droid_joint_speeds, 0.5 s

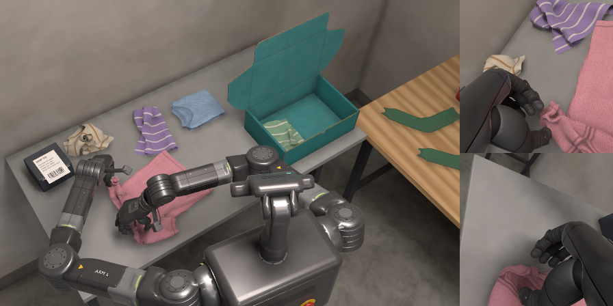R joints 76 -9 -87 79 61 -62 17, 395 234 59, 2 -9 -100, 33 94 -8, 43, tips 15 18 124, 21 76 125, 4 76 125, -12 77 122, -27 79 109. L joints 74 49 -77 82 71 -49 15, 604 252 65, 1 -5 -100, -93 36 -2, 25, tips 15 -26 125, 21 -67 125, 4 -67 125, -13 -67 122, -28 -70 109. Torso joints 286. Base. Camera -451 368 1560, 53 -28 -80, -42 -91 3

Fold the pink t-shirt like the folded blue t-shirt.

[0.21, 0.32, -0.01, 0.33, 0.07, 0.02, 0.34, 0.55, 0.000, 0.000, 0.000, 0.000, 0.000, 0.000, 0.000, 0.000, 0.000, 0.000, 0.000, 0.000, 0.000, 0.000, 0.000, 0.09, 0.09, 0.04, 0.09, 0.17, -0.13, -0.25, 0.73, 0.000, 0.000, 0.000, 0.000, 0.000, 0.000, 0.000, 0.000, 0.000, 0.000, 0.000, 0.000, 0.000, 0.000, 0.000, -0.001, 0.000, 0.000, 0.000]
